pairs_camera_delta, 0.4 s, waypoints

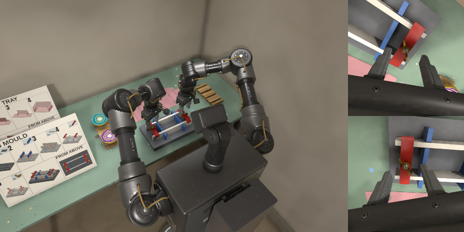R 61 -38 1468, -4 66 75, -66 55 -52, 51. L -114 38 1394, -3 66 75, -63 57 -53, 51. Base. Camera 1197, 3 -66 -75

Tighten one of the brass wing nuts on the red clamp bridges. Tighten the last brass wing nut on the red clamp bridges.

R: position x=+27 y=-18 z=-72 rotation rx=+0.0 ry=+0.1 rz=+0.0 grip=+9 | L: position x=+2 y=-12 z=-78 rotation rx=+0.0 ry=-0.1 rz=-0.1 grip=+9 | base forward=+0 left=+0 turn_left=+0.0
